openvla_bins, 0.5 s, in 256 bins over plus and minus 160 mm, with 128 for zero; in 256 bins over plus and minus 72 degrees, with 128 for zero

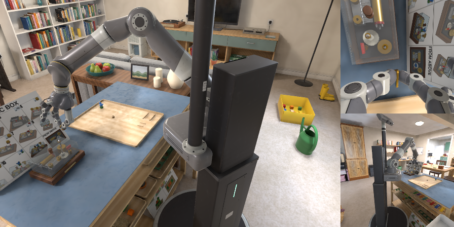R -516 51 1054, -21 86 46, -86 -39 34, 0, tips 0 -12 175, 30 96 176, 0 10 178, -30 96 176. Base. Camera 1566, 0 -84 -54

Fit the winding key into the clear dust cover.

123 156 99 125 121 117 1 128 128 128 128 128 128 128 128 128 128 128 128 128 128 128
